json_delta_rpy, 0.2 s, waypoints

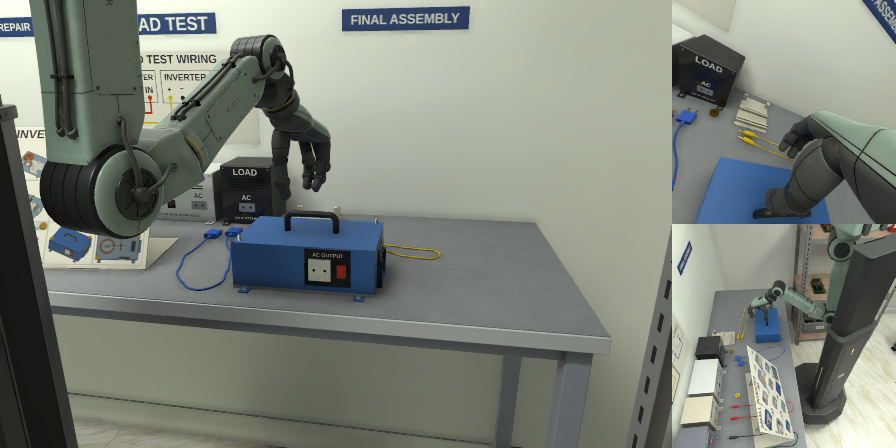R 334 313 161, -1 2 -100, 74 67 0, 62, tips 19 17 149, 31 99 150, 8 98 150, -14 48 80. Base. Camera 170 -611 381, 24 92 -30, 97 -25 0

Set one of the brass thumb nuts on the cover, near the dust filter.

{"arm": {"position": {"x": -8.7, "y": 35.4, "z": 3.9}, "rotation": {"roll": 0.0, "pitch": 0.0, "yaw": -9.0}, "grip": 0.39, "thumb": {"thumb_x": 0.0, "thumb_y": 8.5, "thumb_z": 0.0}, "index": {"index_x": 0.0, "index_y": -10.5, "index_z": 0.0}, "middle": {"middle_x": 0.0, "middle_y": -10.0, "middle_z": 0.0}, "ring": {"ring_x": 0.0, "ring_y": 0.0, "ring_z": -0.1}}, "base": {"forward": -0.1, "left": 0.0, "turn_left": 0.0}}
